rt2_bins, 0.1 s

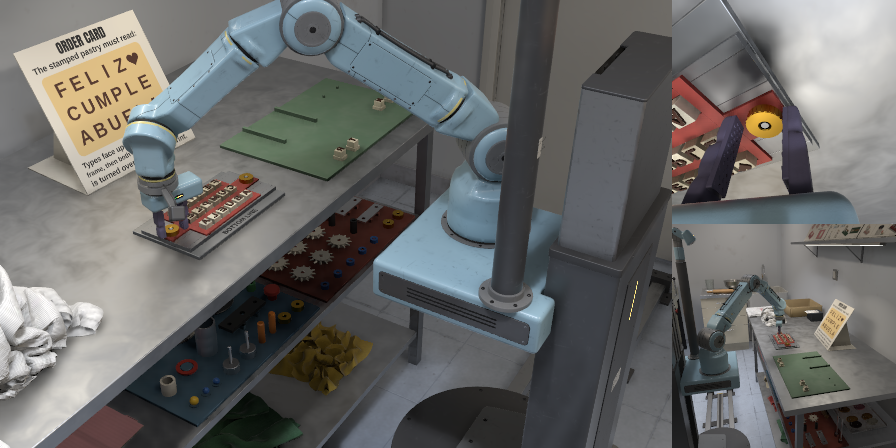R 513 384 886, 1 1 -100, 28 96 1, 35. Base. Camera -457 1304 1739, 46 -70 -55, -84 -54 -1

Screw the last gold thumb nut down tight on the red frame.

0 125 128 128 128 128 172 130 128 128 128
